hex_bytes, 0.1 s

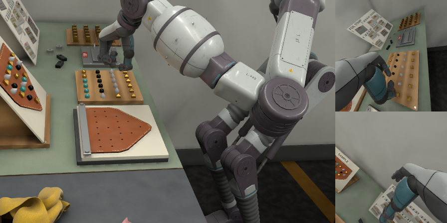R -387 157 1515, 0 100 0, -91 0 -41, 119, tips 21 -14 152, 30 130 154, 6 130 155. L -113 491 1328, 4 100 -3, 76 -5 -65, 8, tips 24 -38 133, 26 -78 135, 8 -54 93. Camera 1357, 3 42 91, 100 -8 0

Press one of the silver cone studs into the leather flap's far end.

8008008008008008000008008008008008008008008008007F97F483E80580D81FEF9800800800800800800800800800
